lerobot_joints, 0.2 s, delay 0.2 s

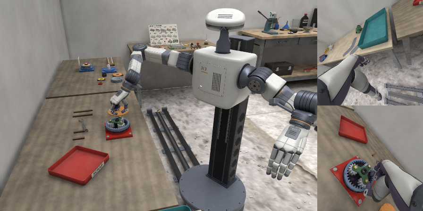R joints 111 82 -122 128 -130 61 -111, 471 -351 84, 0 1 -100, 98 -18 0, 11, tips 18 28 106, 17 66 108, 6 43 74, -10 40 66, -22 38 59. L joints -16 65 46 122 72 -90 12, 409 473 188, 0 0 -100, -100 0 0, 96, tips 15 12 123, 21 -106 124, 4 -106 125, -13 -107 122, -28 -104 102. Torso joints 610. Base. Camera 1121 652 705, -62 -65 -44, -72 69 -1
{"right_j1.pos": 110.6, "right_j2.pos": 82.3, "right_j3.pos": -122.4, "right_j4.pos": 128.4, "right_j5.pos": -130.1, "right_j6.pos": 60.8, "right_j7.pos": -111.4, "right_grip.pos": 12, "right_thumb_x.pos": 17.6, "right_thumb_y.pos": 28.3, "right_thumb_z.pos": 106.4, "right_index_x.pos": 17.3, "right_index_y.pos": 66.2, "right_index_z.pos": 107.9, "right_middle_x.pos": 6.0, "right_middle_y.pos": 43.4, "right_middle_z.pos": 73.8, "right_ring_x.pos": -9.7, "right_ring_y.pos": 40.0, "right_ring_z.pos": 65.8, "right_little_x.pos": -21.5, "right_little_y.pos": 38.5, "right_little_z.pos": 58.8, "left_j1.pos": -15.7, "left_j2.pos": 64.5, "left_j3.pos": 45.7, "left_j4.pos": 121.9, "left_j5.pos": 72.1, "left_j6.pos": -89.9, "left_j7.pos": 12.4, "left_grip.pos": 100, "left_thumb_x.pos": 15.0, "left_thumb_y.pos": 12.0, "left_thumb_z.pos": 123.1, "left_index_x.pos": 21.1, "left_index_y.pos": -105.6, "left_index_z.pos": 124.2, "left_middle_x.pos": 4.0, "left_middle_y.pos": -106.2, "left_middle_z.pos": 125.3, "left_ring_x.pos": -12.6, "left_ring_y.pos": -106.9, "left_ring_z.pos": 121.5, "left_little_x.pos": -28.1, "left_little_y.pos": -104.4, "left_little_z.pos": 102.2, "t1.pos": 609.7, "forward.pos": 0.0, "left.pos": 0.0, "turn_left.pos": 0.0}

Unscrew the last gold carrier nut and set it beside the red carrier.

{"right_j1.pos": 112.0, "right_j2.pos": 82.8, "right_j3.pos": -120.8, "right_j4.pos": 128.8, "right_j5.pos": -127.4, "right_j6.pos": 62.7, "right_j7.pos": -113.3, "right_grip.pos": 12, "right_thumb_x.pos": 17.6, "right_thumb_y.pos": 28.7, "right_thumb_z.pos": 106.2, "right_index_x.pos": 17.2, "right_index_y.pos": 65.9, "right_index_z.pos": 107.8, "right_middle_x.pos": 5.9, "right_middle_y.pos": 43.6, "right_middle_z.pos": 73.9, "right_ring_x.pos": -9.7, "right_ring_y.pos": 39.9, "right_ring_z.pos": 65.7, "right_little_x.pos": -21.3, "right_little_y.pos": 38.4, "right_little_z.pos": 58.9, "left_j1.pos": -15.7, "left_j2.pos": 64.5, "left_j3.pos": 45.6, "left_j4.pos": 121.9, "left_j5.pos": 72.1, "left_j6.pos": -89.9, "left_j7.pos": 12.4, "left_grip.pos": 100, "left_thumb_x.pos": 15.0, "left_thumb_y.pos": 11.9, "left_thumb_z.pos": 123.1, "left_index_x.pos": 21.1, "left_index_y.pos": -105.6, "left_index_z.pos": 124.2, "left_middle_x.pos": 4.0, "left_middle_y.pos": -106.2, "left_middle_z.pos": 125.3, "left_ring_x.pos": -12.6, "left_ring_y.pos": -106.9, "left_ring_z.pos": 121.5, "left_little_x.pos": -28.2, "left_little_y.pos": -104.4, "left_little_z.pos": 102.2, "t1.pos": 609.7, "forward.pos": -0.1, "left.pos": -0.2, "turn_left.pos": 0.0}
